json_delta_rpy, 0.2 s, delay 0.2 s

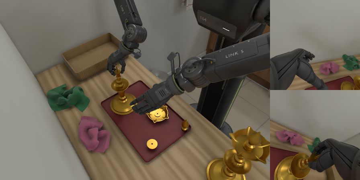R 529 -173 1084, 1 0 -100, 89 -46 1, 23, tips 12 22 104, 19 57 105, 3 58 106, -10 51 102, -23 53 92. L 572 80 1179, 6 -64 -77, -100 -9 0, 81, tips 13 10 103, 18 -89 104, 3 -89 105, -11 -90 102, -24 -88 86. Base. Camera 815 431 1696, -34 -57 -75, -80 59 -8

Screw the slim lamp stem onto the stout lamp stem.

{"right": {"position": {"x": -0.1, "y": -0.1, "z": -0.2}, "rotation": {"roll": 0.0, "pitch": 0.2, "yaw": 6.2}, "grip": 0.44, "thumb": {"thumb_x": -0.7, "thumb_y": -8.7, "thumb_z": 0.2}, "index": {"index_x": -0.3, "index_y": 7.9, "index_z": 0.0}, "middle": {"middle_x": -0.1, "middle_y": 5.8, "middle_z": -1.0}, "ring": {"ring_x": 0.0, "ring_y": 7.7, "ring_z": 0.0}, "little": {"little_x": 0.0, "little_y": 8.7, "little_z": 0.0}}, "left": {"position": {"x": -0.2, "y": -0.4, "z": 0.1}}}
